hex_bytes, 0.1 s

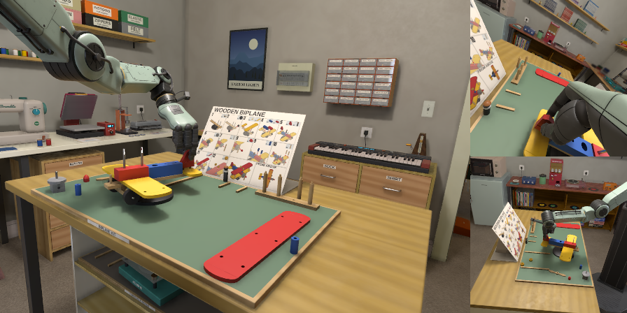R -137 205 914, 11 99 5, 61 -3 -79, 0, tips 19 45 148, 21 70 150, 8 54 76, -14 51 67. Base. Camera 332, 1 22 98, 100 -5 0

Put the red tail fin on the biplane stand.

8007FB8167F47F87F5FFF800800800800800800800800800800800800800800800
